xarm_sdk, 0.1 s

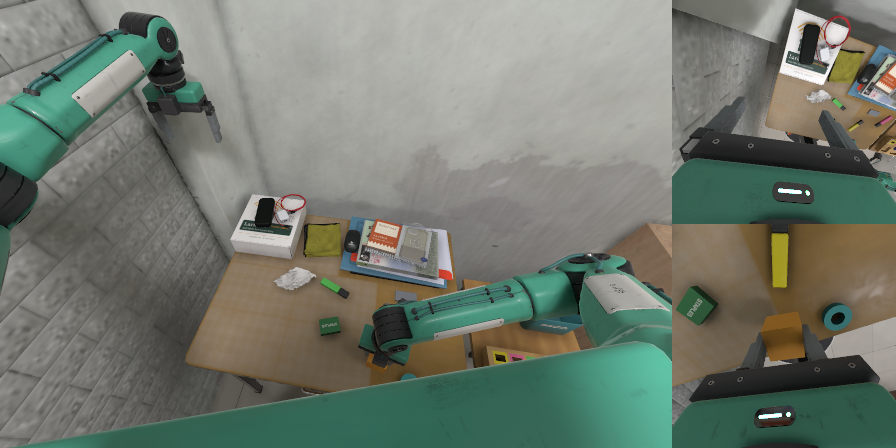R 304 -149 88, 0 1 -100, -49 -87 -1, 49. L 773 248 473, 1 1 -100, -20 -98 -1, 110. Base. Head -8 50. Camera 133 -10 858, 63 -9 -77, -15 -99 0
right.set_servo_cartesian([304.4, -148.9, 88.3, -179.5, 0.2, -29.6])
right.set_gripper_position(380)
left.set_servo_cartesian([772.9, 247.9, 473.1, -179.4, -0.2, -11.7])
left.set_gripper_position(850)
base.move(0.0, 0.0, 0.0)
head.move(-8.3, 50.4)

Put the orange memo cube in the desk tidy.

right.set_servo_cartesian([287.9, -196.5, 94.4, -179.6, 0.3, -27.6])
right.set_gripper_position(310)
left.set_servo_cartesian([772.6, 247.6, 473.4, -179.4, -0.2, -11.7])
base.move(0.1, 0.0, 0.0)
